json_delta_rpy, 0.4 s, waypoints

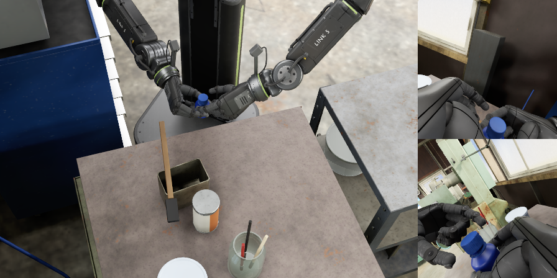R 439 259 307, -16 95 -27, 99 17 0, 13, tips 13 20 104, 14 52 105, 5 39 51, -9 36 47, -19 35 42. L 441 261 350, -6 -83 -56, -100 7 -1, 32, tips 12 -9 105, 12 -70 105, 5 -37 62, -8 -34 55, -18 -34 49. Camera 1146 614 1349, -50 -25 -83, -45 89 1

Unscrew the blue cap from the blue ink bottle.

{"right": {"position": {"x": 0.1, "y": -0.5, "z": 0.2}, "grip": 0.00, "thumb": {"thumb_x": 0.0, "thumb_y": 22.3, "thumb_z": -7.1}, "index": {"index_x": 1.3, "index_y": -13.0, "index_z": -4.2}, "middle": {"middle_x": 0.0, "middle_y": -0.8, "middle_z": 1.0}, "ring": {"ring_x": 0.2, "ring_y": -0.2, "ring_z": 0.6}, "little": {"little_x": 0.3, "little_y": 0.0, "little_z": -0.1}}, "left": {"position": {"x": 2.4, "y": -1.4, "z": 1.4}, "rotation": {"roll": 9.9, "pitch": -0.5, "yaw": -17.1}, "thumb": {"thumb_x": 0.0, "thumb_y": -0.2, "thumb_z": 0.1}, "middle": {"middle_x": 0.0, "middle_y": 0.0, "middle_z": 0.1}, "ring": {"ring_x": -0.1, "ring_y": -0.9, "ring_z": -0.8}, "little": {"little_x": 0.0, "little_y": 1.0, "little_z": 0.9}}}
